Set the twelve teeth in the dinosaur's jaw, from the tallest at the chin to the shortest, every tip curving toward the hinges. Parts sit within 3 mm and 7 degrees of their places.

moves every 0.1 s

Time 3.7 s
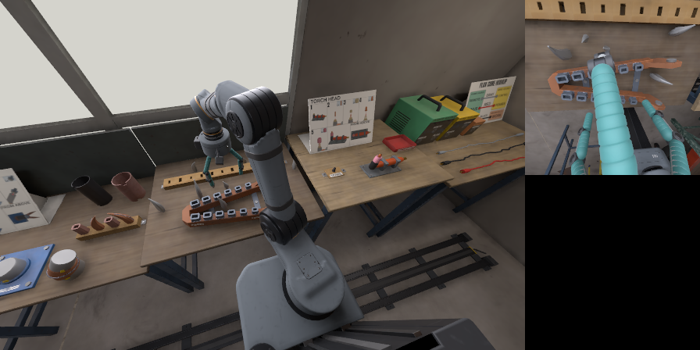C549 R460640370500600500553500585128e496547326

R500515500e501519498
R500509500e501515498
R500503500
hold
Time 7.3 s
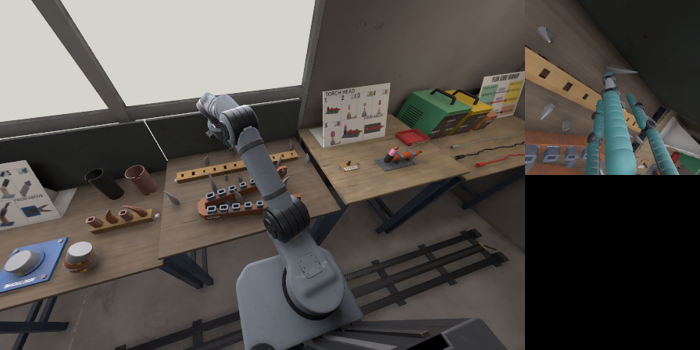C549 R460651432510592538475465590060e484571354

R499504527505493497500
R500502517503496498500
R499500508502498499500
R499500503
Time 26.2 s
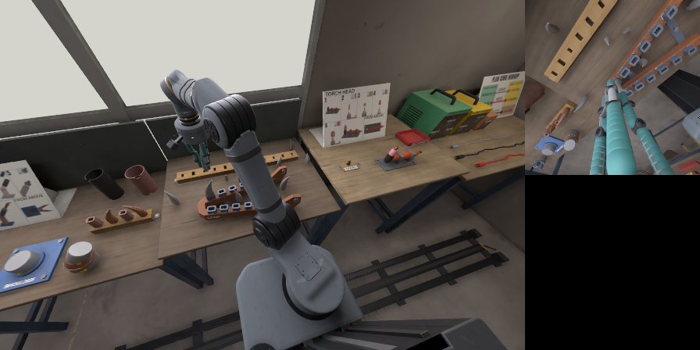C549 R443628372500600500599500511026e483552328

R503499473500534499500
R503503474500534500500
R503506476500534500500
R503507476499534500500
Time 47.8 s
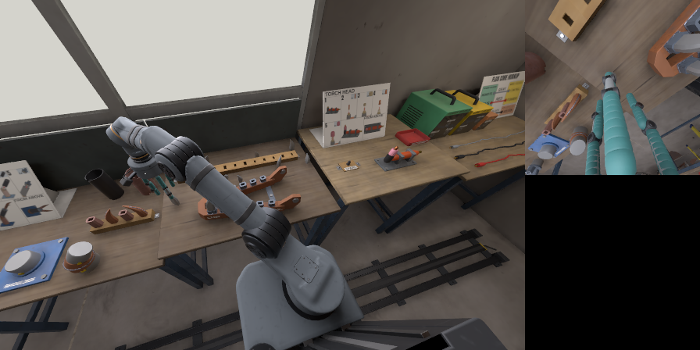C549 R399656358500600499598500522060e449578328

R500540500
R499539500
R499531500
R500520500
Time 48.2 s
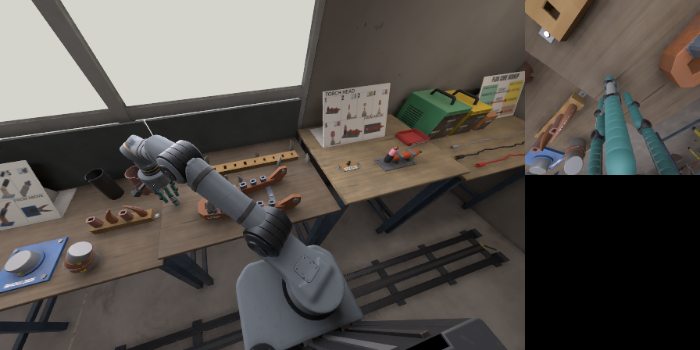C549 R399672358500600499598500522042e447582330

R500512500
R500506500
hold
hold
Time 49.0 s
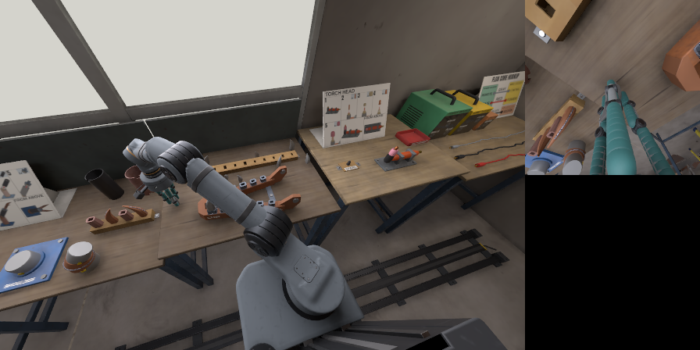C549 R399674358500600499598501522026e447583330

hold
hold
hold
hold
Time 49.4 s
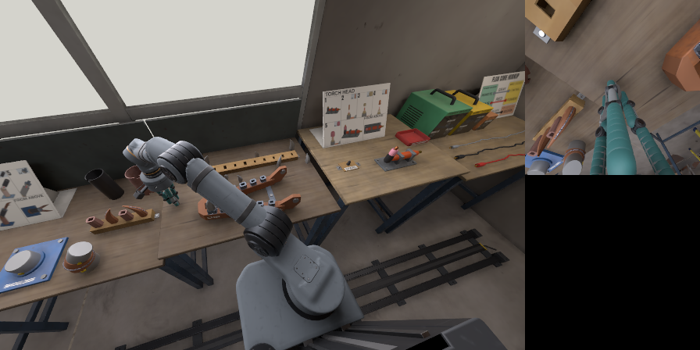C549 R399674358500600499598500522025e447583330

hold
hold
R500490500
R500478500
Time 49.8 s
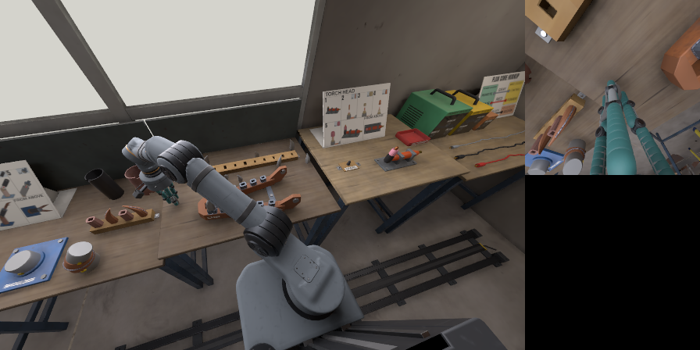C549 R399671358500600499598500522025e448582330

R501463501
R503454500500502500500
R509453501500514500500
R516459502500526500500
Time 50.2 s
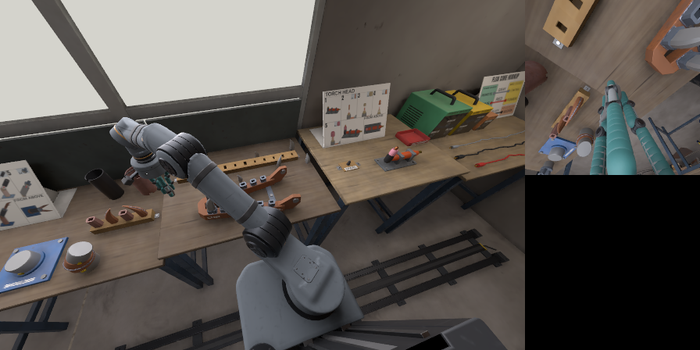C549 R401653359499600499600501508025e451575328

R521466503500532499500
R524473503499534499500
R524479503499535500500
R525482503500535499500
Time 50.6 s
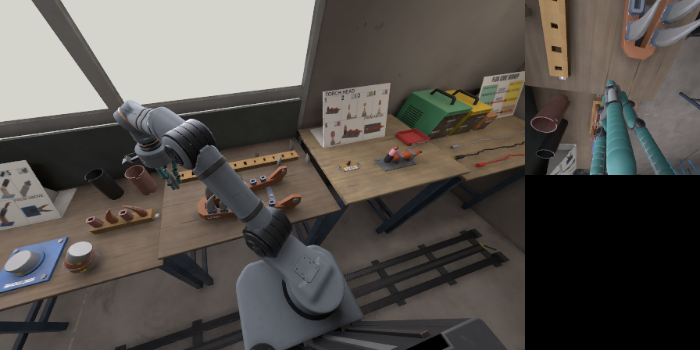C549 R412642360499600500590501457025e459565326

R525484503500535499500
R524486503499534499500
R526488504499535500500
R526489504500535500500
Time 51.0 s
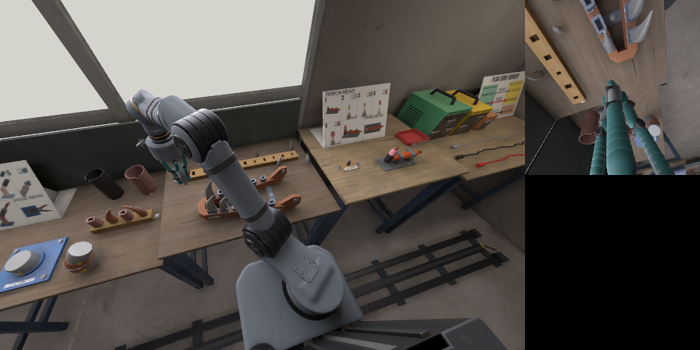C549 R423636362499600499555500417025e468558325

R525489503500534499500
R525489503500534499500
R526490504500534499500
R528490504499535499500
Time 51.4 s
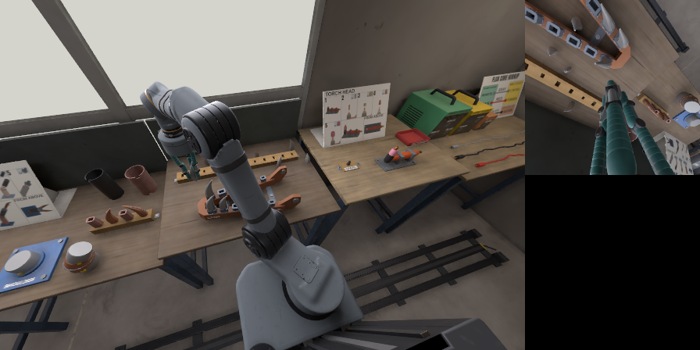C549 R434632363499600500506500400025e475552322

R529492503499534500500
R530495504500534500500
R534500505500535499500
R534508505500533499500
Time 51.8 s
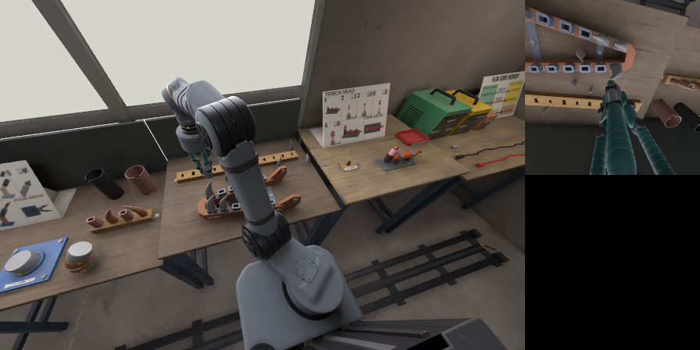C549 R448631365499600500454500411025e483548319

R525525504500523499500
R514540502500513499500
R505543501500506500500
R501539500
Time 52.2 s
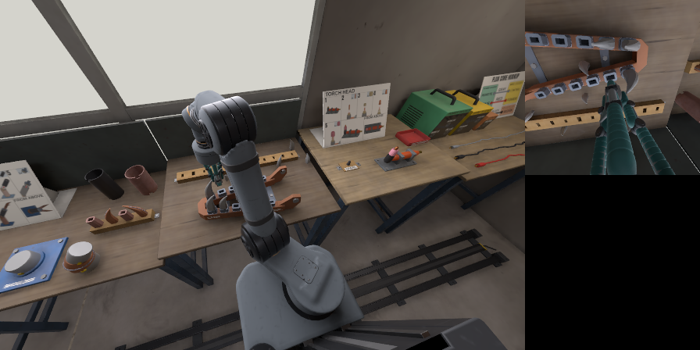C549 R454646366499600500439500421025e484549320

R500529499
R499518500
R499508500
hold
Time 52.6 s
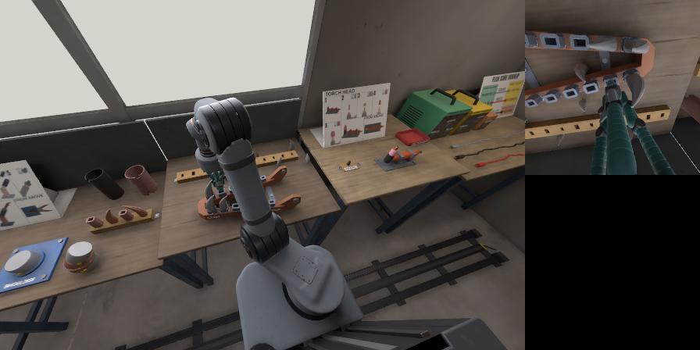C549 R453655366499600500439500421025e481551323

hold
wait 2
R500500500
R501502499
R501504499
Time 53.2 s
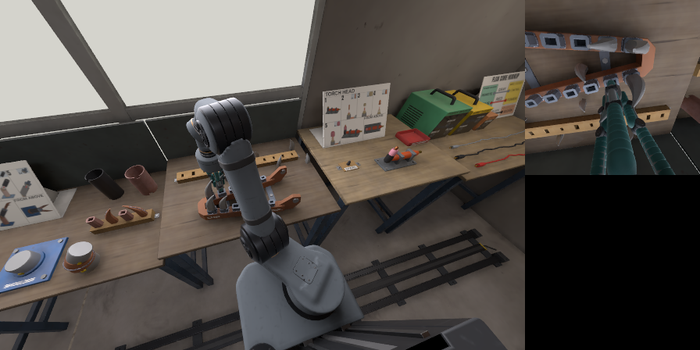C549 R454655366499600500439500421025e481551323

R500504500
R500504500
R500505500
R500505500
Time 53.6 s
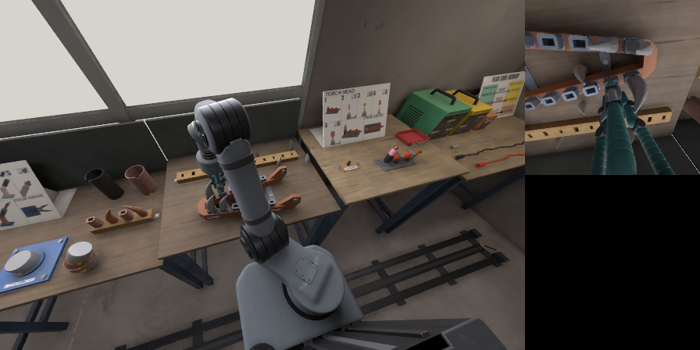C549 R454658366499600500439500421025e481552324

R500505500
R500505500
R500505500
R500504500
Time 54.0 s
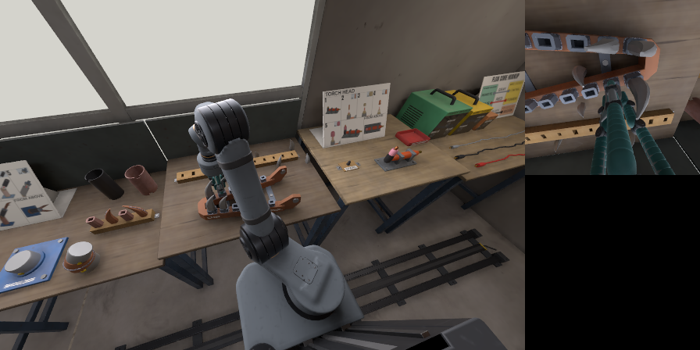C549 R453660366499600500439500421025e480552325

R500503500500499499500
hold
R500499500500500500500
hold
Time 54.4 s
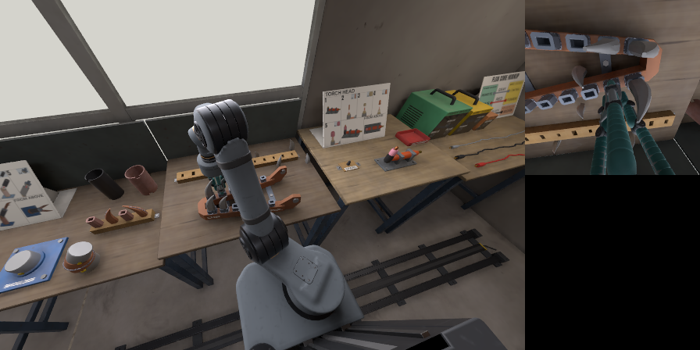C549 R453661366500600500439500421025e479553325

R500500500500500500515
R500500500500500500500
hold
hold
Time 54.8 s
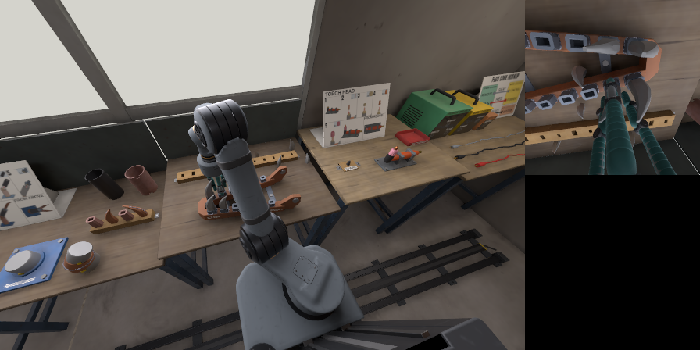C549 R453661366500600500439500421039e479553325

hold
hold
R500490500
R500479500
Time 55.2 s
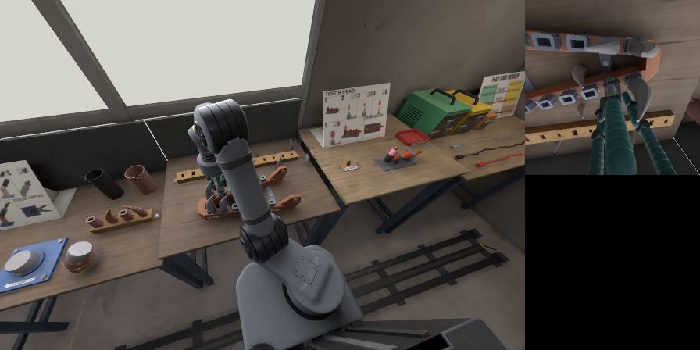C549 R453660366500600500439500421040e480552325

R500465499
R502456501
R508457507
R516465515500501499510
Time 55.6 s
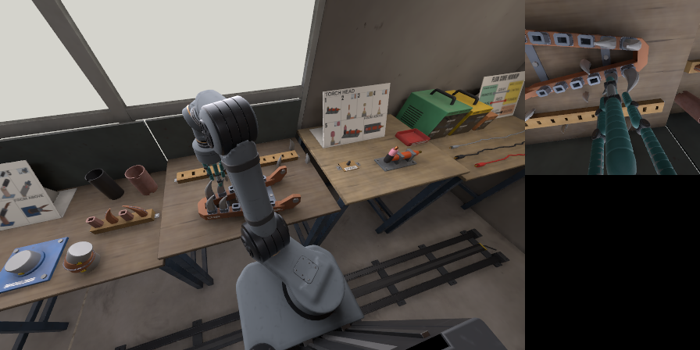C549 R455642367500600501439500421040e485548320

R526481525501501498500
R534496533502502498500
R538505537502502497500
R538507538503502497500
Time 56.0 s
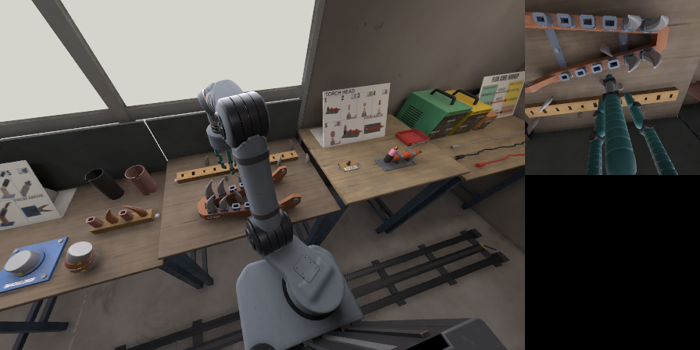C549 R468638380503600503437504422050e491549326

R537508537504503497500
R538507536504503496500
R537507536504502496500
R538508537505502497500
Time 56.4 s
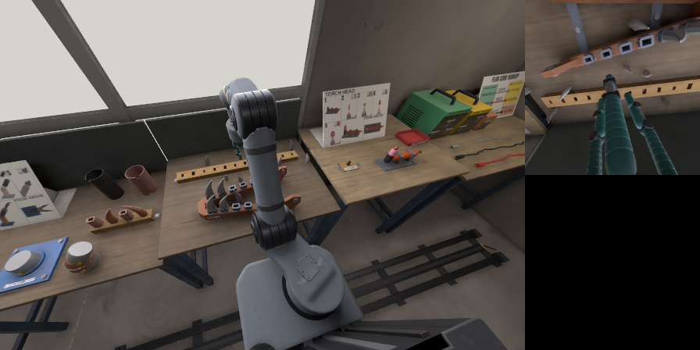C549 R485642396508599508435511425050e496552336

R537508536505503497500
R537508536505503496500
R537508536505503496500
R538508537505503497500
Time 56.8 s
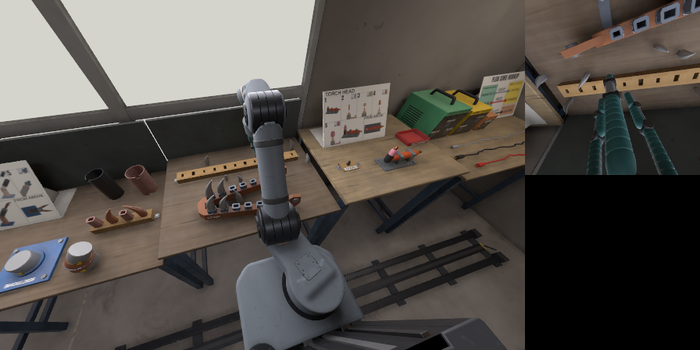C549 R502646412514598514432519429050e502557346

R538508536505503497500
R537508536505503497500
R536507537505502497500
R536507537505502497500
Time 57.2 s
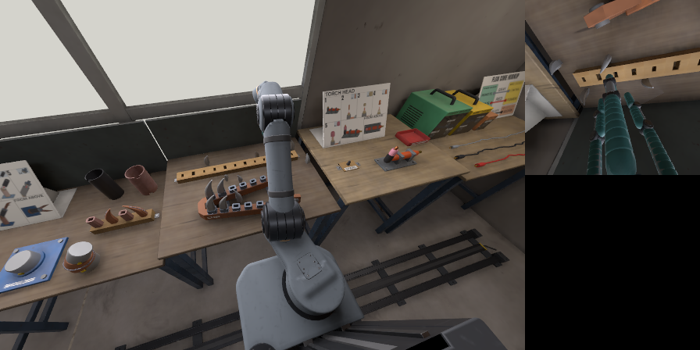C549 R518649428519596519431527433050e509564357

R537508537505502497500
R536508536505502498500
R533507533504502498500
R528506528504501498500
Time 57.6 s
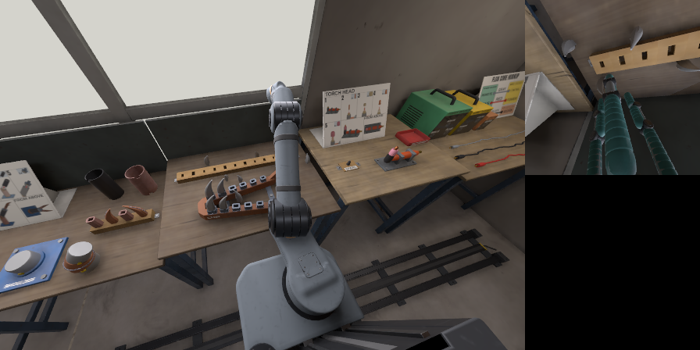C549 R535653443523595523429532437050e518575367

R519504521
R512502514
R506501508
R501500503501500500500
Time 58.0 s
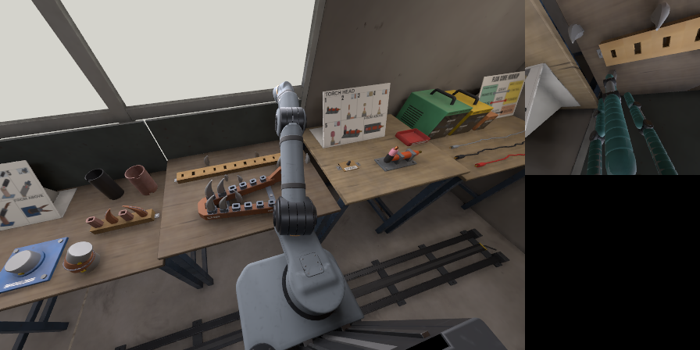C549 R541654449524594525429534438050e522581372

hold
hold
hold
hold
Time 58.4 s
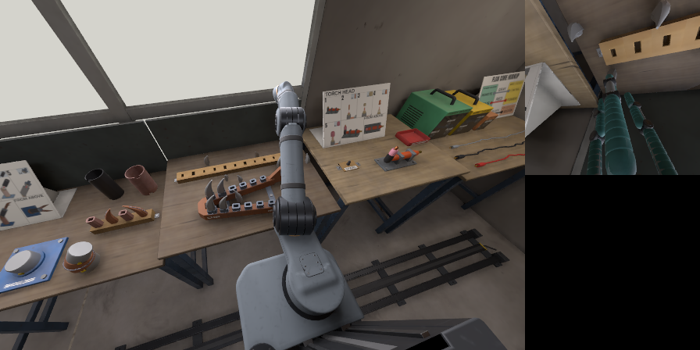C549 R541654450524594526429535438050e522580372

R501506502500500500489
R502513504500499499500
R505522506
R507527508
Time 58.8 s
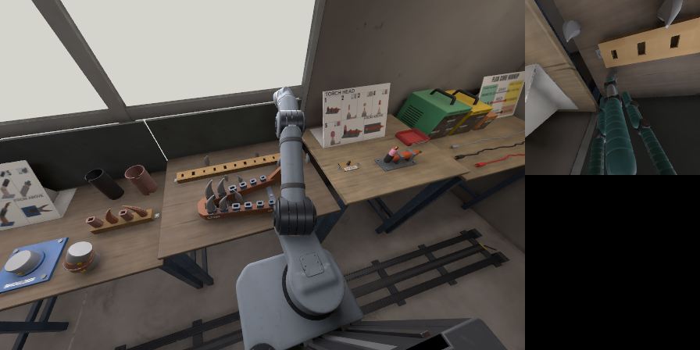C549 R543661451525594525430535438039e523584374

R507525508
R505521507
R504514504
R503508503
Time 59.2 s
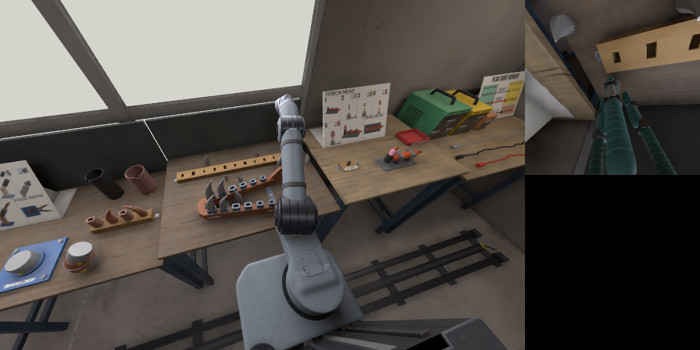C549 R545669454525594526430535438039e524591376

R501503501
hold
hold
R500500501500500500461
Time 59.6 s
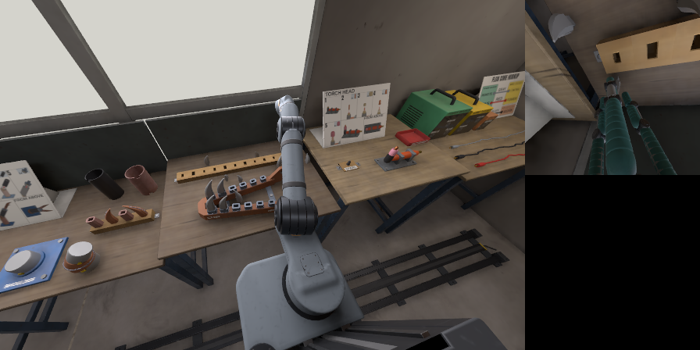C549 R545670454525593526430535438039e524591377

hold
hold
hold
hold
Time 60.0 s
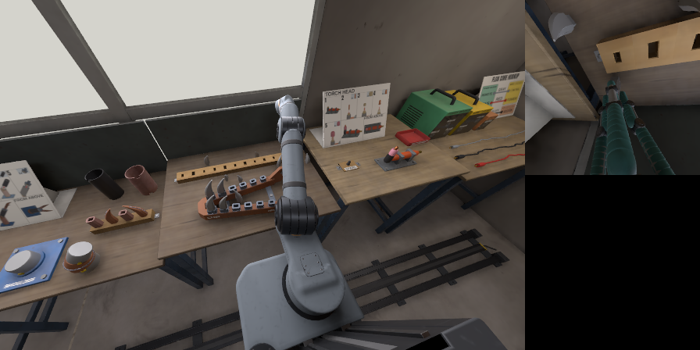C549 R545670454525593526430535438023e525592377

hold
hold
hold
hold
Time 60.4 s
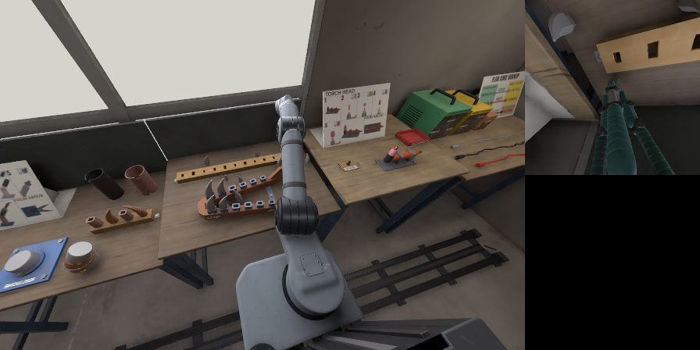C549 R545670454525593526430535438023e525592377

hold
R500490498
R499479496
R497465490498496499500
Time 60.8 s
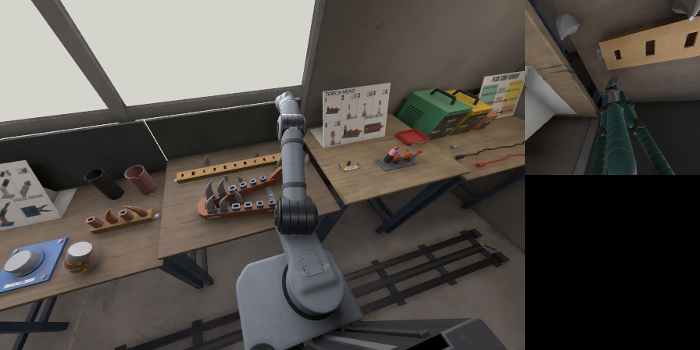C549 R544664453524594526431535437022e524589376

R493458482496491499500
R486461472493484499500
R479470463490477498500
R474479458488472498500
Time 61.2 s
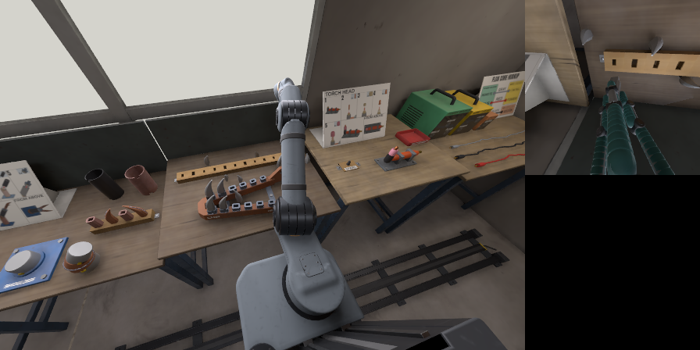C549 R537649440520596522453529417022e522573367

R471486456487469499500
R472492456488468500500
R473496457488467501500
R473497459489466501500
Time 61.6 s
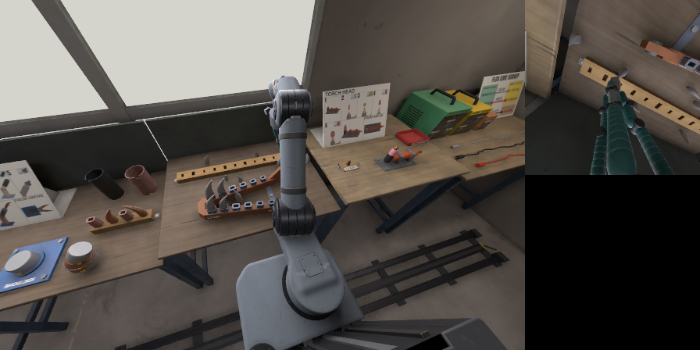C549 R525645422511599513499513401022e519560356

R473498460490466502500
R474498461490466503500
R475497462491466504500
R475497462492465505500
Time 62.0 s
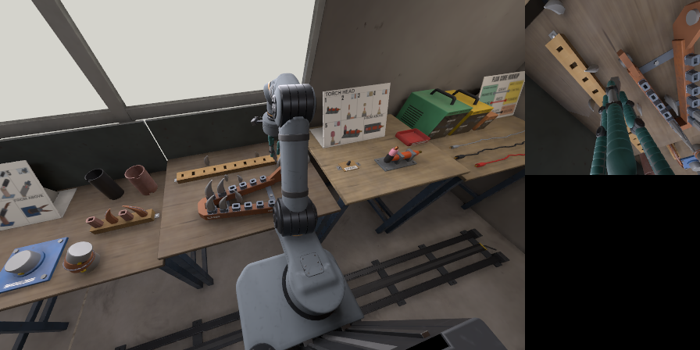C549 R513644405502600504548503412022e518553347

R475497462493466505500
R474497462494466506500
R474497463494465507500
R474497462495465508500e505493487
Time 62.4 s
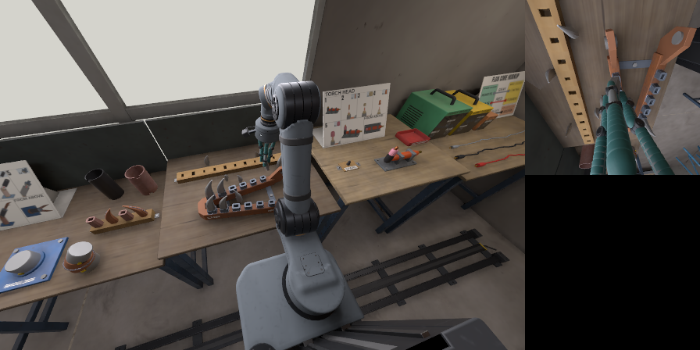C549 R502643389493600495586504448022e518549339

R474497461496466508500
R474497460497466509500
R473497459497466510500
R472497458498467511500
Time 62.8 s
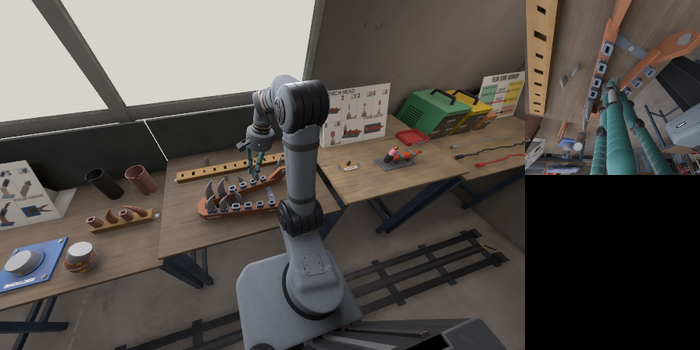C549 R491642371484598486599516496022e519546332

R471498457499468512500
R470500455500469512500
R470503456500471511500
R473509461500476509500
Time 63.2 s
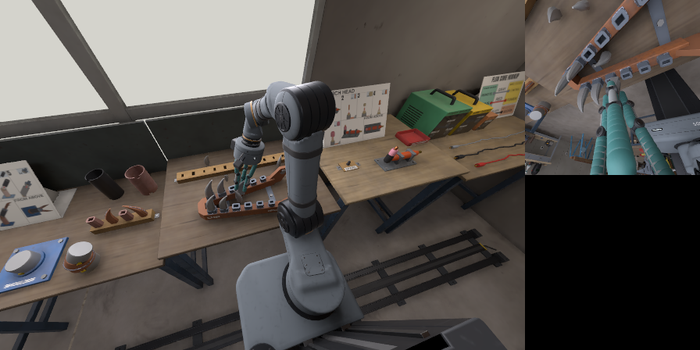C549 R478643353476595478587531539022e519544324

R479515469501481508500
R488517481500489505500
R495515492
R498508498500500501500
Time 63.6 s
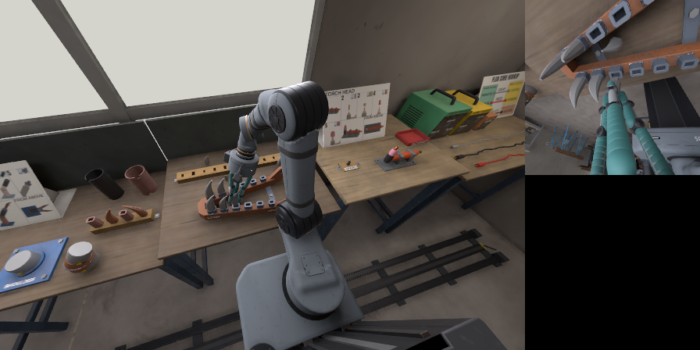C549 R473650346474593475579536550022e516544324

hold
hold
hold
hold
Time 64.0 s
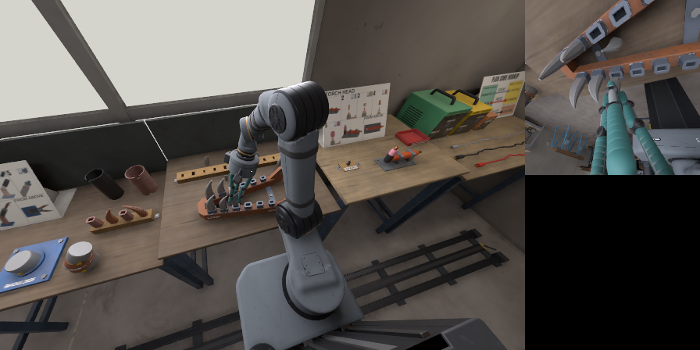C549 R473650346473593475579536550022e516544324

R500500500
R501502500
R502504500501500500500
R501505500
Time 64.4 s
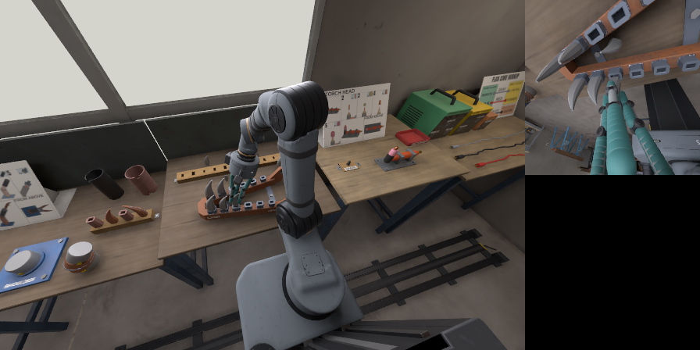C549 R473651346473593476579535551022e516544325

R500505500
R500505500
R500505500
R501505500
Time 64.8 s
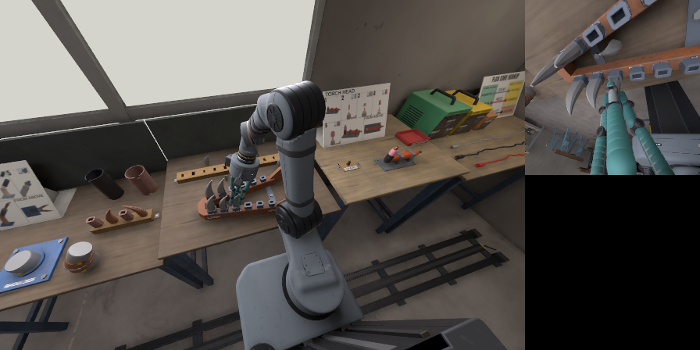C549 R473654346473593476579535551022e515545326

R501505500
R501505500500500499500
R501505500
R501504500
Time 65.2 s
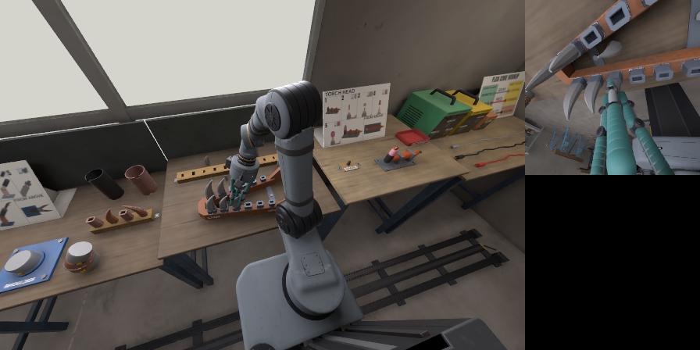C549 R473656346473593476579535551022e514545327

hold
hold
R501500500500500500511
hold
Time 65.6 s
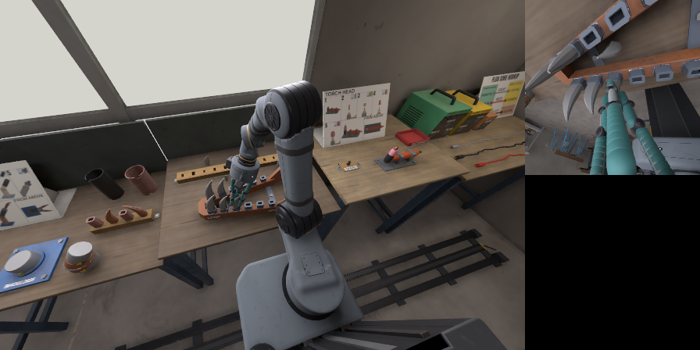C549 R473657346473593476579535550027e514545328

hold
hold
hold
hold
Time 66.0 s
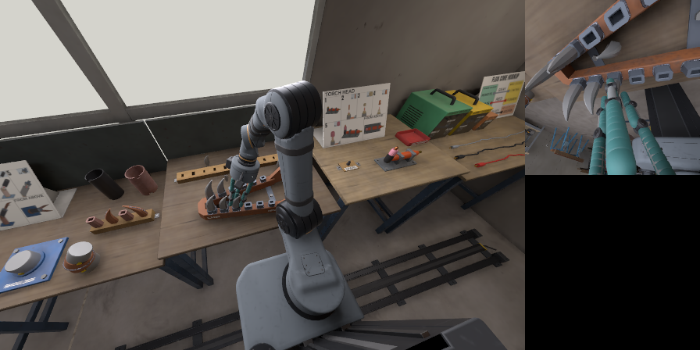C549 R473656346473593476579535550034e514545328

R502492502
R505482505
R509468508
R510463512501502498500
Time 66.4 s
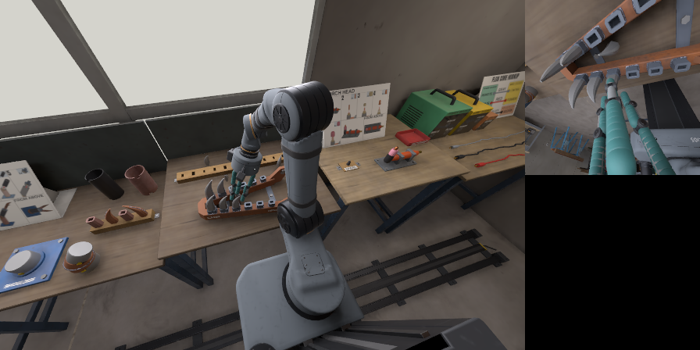C549 R476646349473594477579535550034e518544324

R504483519504511490500
R495509523507521482500
R489522522509523481500
R490521517510520484500
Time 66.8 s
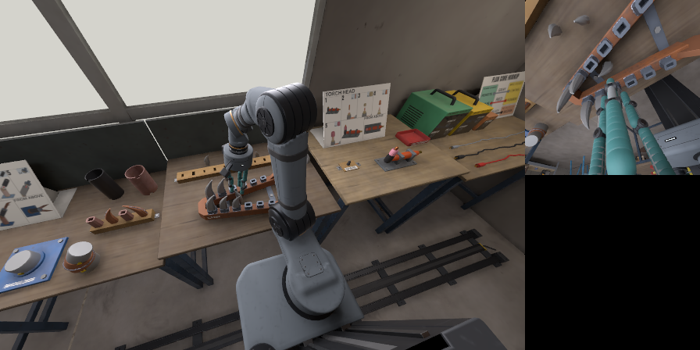C549 R475649358492599492596510528034e511544322

R494516511508515490500
R496512508506509494500
R497507504503504497500
R498502501
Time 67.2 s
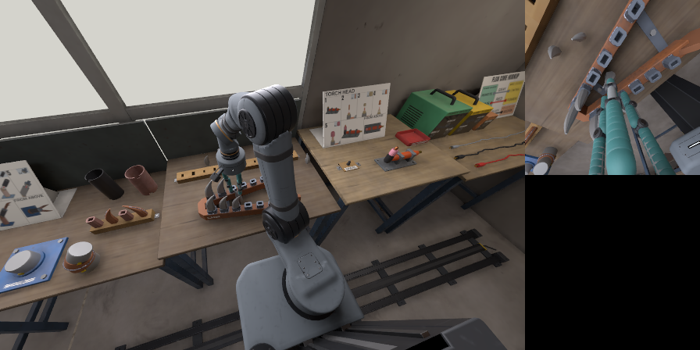C549 R473654361500600499599500517034e502545323

R500500500501500500500
hold
hold
hold
R501507500500501500500
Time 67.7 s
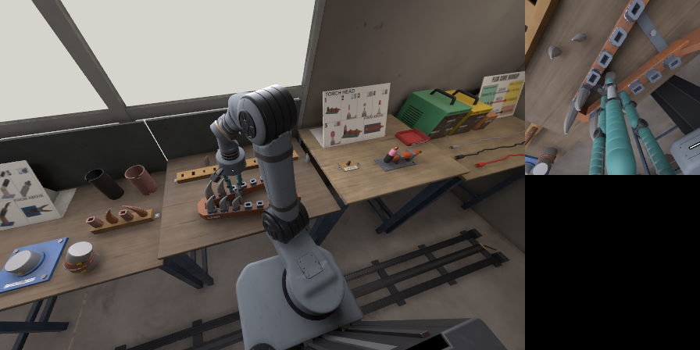C549 R473654361500600500599500517034e502545323

R502515500500502500500
R501522500
R500526500
R500526500
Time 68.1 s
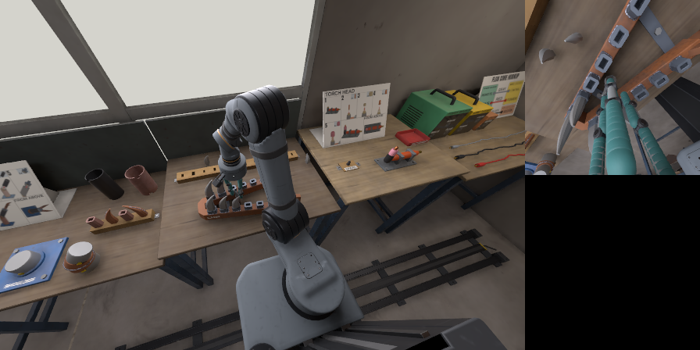C549 R473661361500600499599500515034e498547328

R500522500
R500518499
R500514500
R500509500
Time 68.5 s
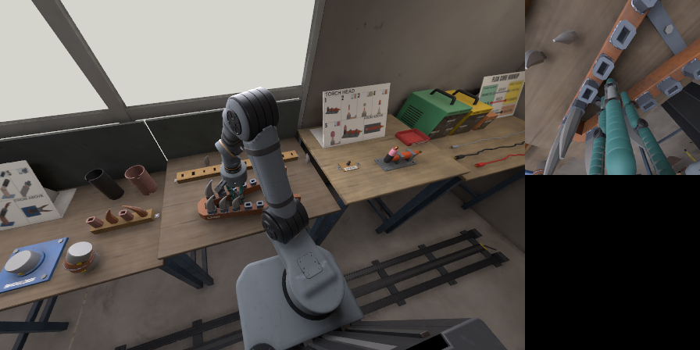C549 R473671361500600499599500515034e494550333

R500505500
R500502500
R500501500
hold
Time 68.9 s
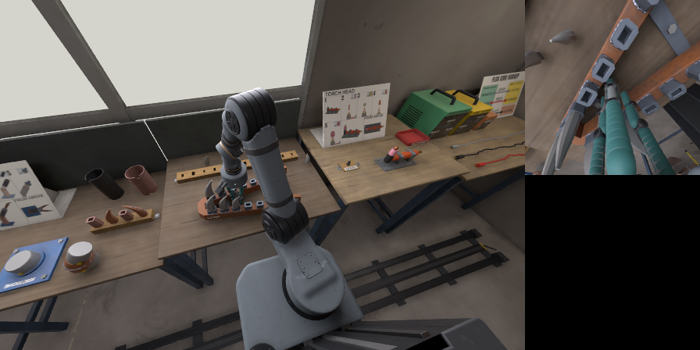C549 R473673361500600500599500515034e494551333

R500500500500500500466
hold
hold
hold
